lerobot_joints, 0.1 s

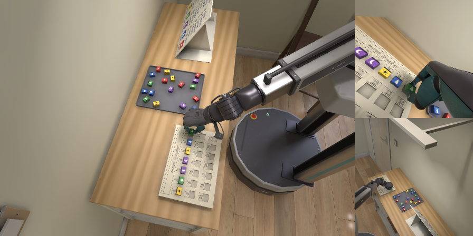R joints -42 74 77 -30 -47 51, 554 385 49, 0 -1 -100, 99 10 0, 0, tips 15 33 121, 16 63 122, 7 32 70, -8 29 64, -17 31 57. Torso joints 705. Base. Camera 496 779 855, 14 -47 -87, -95 -31 1
{"j1.pos": -42.3, "j2.pos": 74.0, "j3.pos": 77.0, "j4.pos": -29.5, "j5.pos": -47.3, "j6.pos": 51.3, "grip.pos": 0, "thumb_x.pos": 14.9, "thumb_y.pos": 33.0, "thumb_z.pos": 121.3, "index_x.pos": 15.9, "index_y.pos": 62.9, "index_z.pos": 122.3, "middle_x.pos": 7.0, "middle_y.pos": 32.4, "middle_z.pos": 69.6, "ring_x.pos": -7.9, "ring_y.pos": 28.9, "ring_z.pos": 64.3, "little_x.pos": -17.0, "little_y.pos": 30.8, "little_z.pos": 56.6, "t1.pos": 704.6, "forward.pos": 0.0, "left.pos": 0.0, "turn_left.pos": 0.0}

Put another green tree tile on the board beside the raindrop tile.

{"j1.pos": -42.6, "j2.pos": 73.6, "j3.pos": 77.6, "j4.pos": -31.1, "j5.pos": -47.6, "j6.pos": 54.0, "grip.pos": 0, "thumb_x.pos": 16.9, "thumb_y.pos": 45.5, "thumb_z.pos": 116.6, "index_x.pos": 17.5, "index_y.pos": 50.1, "index_z.pos": 119.4, "middle_x.pos": 7.0, "middle_y.pos": 32.0, "middle_z.pos": 70.2, "ring_x.pos": -8.3, "ring_y.pos": 28.7, "ring_z.pos": 63.4, "little_x.pos": -16.4, "little_y.pos": 30.7, "little_z.pos": 58.2, "t1.pos": 704.6, "forward.pos": 0.0, "left.pos": 0.0, "turn_left.pos": 0.0}
